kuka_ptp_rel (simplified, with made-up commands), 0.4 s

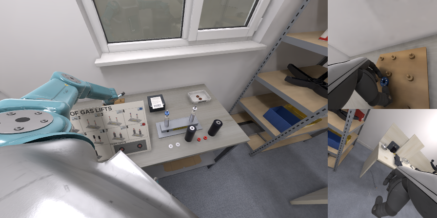R joints 94 58 -89 107 -126 104 -70, 504 -379 280, 0 0 -100, 41 -91 0, 22, tips 16 21 106, 17 72 108, 6 44 74. L joints 64 67 -111 55 61 -48 116, 343 708 8, -1 0 -100, 16 -99 0, 16, tips 17 -24 107, 17 -66 108, 6 -43 74. Torso joints 335. Base. Head 36 48. Camera 122 46 640, 54 39 -74, 59 -81 0

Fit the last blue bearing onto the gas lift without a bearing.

L: PTP_REL {A1 -0.47, A2 -0.57, A3 0.12, A4 -0.86, A5 0.32, A6 0.33, A7 -0.16}
L: GRIP(10.5)
L: SET_thumb({thumb_x 0.6, thumb_y -1.0, thumb_z -1.1})
L: SET_index({index_x 1.0, index_y 1.7, index_z -0.8})
